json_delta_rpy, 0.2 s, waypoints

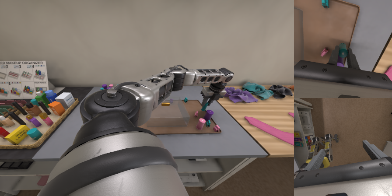R 281 -412 1223, 0 0 -100, 0 -100 0, 110. L 586 426 876, 4 14 -99, 95 -31 0, 24. Base. Head 71 36. Camera 68 83 1275, 26 77 -58, 95 -32 0

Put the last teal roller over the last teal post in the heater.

{"right": {"position": {"x": -0.2, "y": -0.1, "z": 0.0}}, "left": {"position": {"x": -12.6, "y": 6.4, "z": 42.0}, "rotation": {"roll": -0.1, "pitch": 0.1, "yaw": 0.1}, "grip": 0.00}}
